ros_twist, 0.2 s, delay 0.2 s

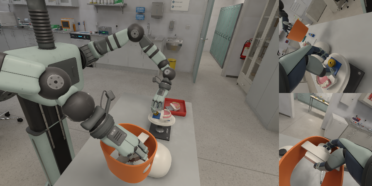R 543 -163 1101, 9 42 -91, 98 -20 0, 54, tips 13 6 104, 21 73 105, 5 71 105, -8 37 47. L 500 223 992, 0 0 -100, 14 99 0, 37, tips 12 -14 104, 20 -64 105, 6 -64 105, -8 -34 55. Base. Camera 665 -438 1448, -33 82 -47, 92 40 4

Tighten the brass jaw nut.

right_twist: {linear: {x: 0.000, y: 0.000, z: 0.000}, angular: {x: 0.00, y: 0.00, z: 0.00}}
right_gripper: {position: 0.039}
right_thumb: {thumb_x: 0.000, thumb_y: 0.000, thumb_z: 0.000}
right_index: {index_x: 0.000, index_y: 0.000, index_z: 0.000}
right_middle: {middle_x: 0.000, middle_y: 0.000, middle_z: 0.000}
right_ring: {ring_x: 0.000, ring_y: 0.000, ring_z: 0.000}
left_twist: {linear: {x: 0.000, y: -0.005, z: -0.002}, angular: {x: 0.01, y: -0.02, z: 2.11}}
left_gripper: {position: 0.037}
left_thumb: {thumb_x: 0.000, thumb_y: 0.000, thumb_z: 0.000}
left_index: {index_x: 0.000, index_y: 0.000, index_z: 0.000}
left_middle: {middle_x: 0.000, middle_y: 0.000, middle_z: 0.000}
left_ring: {ring_x: 0.000, ring_y: 0.000, ring_z: 0.000}
cmd_vel: {linear: {x: 0.000, y: 0.000}, angular: {z: 0.00}}
